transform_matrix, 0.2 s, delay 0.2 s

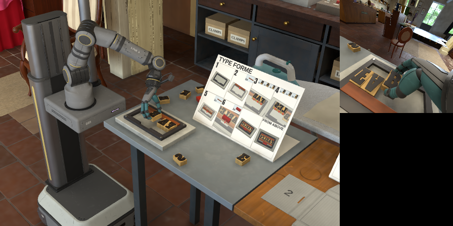R 483 86 69, 43 0 -91, 0 -100 0, 45, tips 12 9 104, 17 66 105, 4 66 105. Base. Camera 1615 -942 1044, -60 59 -53, 70 71 0
matrix: 0.905 -0.003 0.425 0.483 -0.001 -1.000 -0.005 0.086 0.425 0.004 -0.905 0.069; gripper: 0.045; thumb: 0.012 0.009 0.104; index: 0.017 0.066 0.105; middle: 0.004 0.066 0.105
base: 0.000 0.000 0.000

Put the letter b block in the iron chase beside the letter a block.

matrix: 0.906 0.001 0.423 0.485 0.001 -1.000 0.000 0.085 0.423 0.001 -0.906 0.061; gripper: 0.030; thumb: 0.012 0.023 0.102; index: 0.017 0.058 0.104; middle: 0.003 0.060 0.104
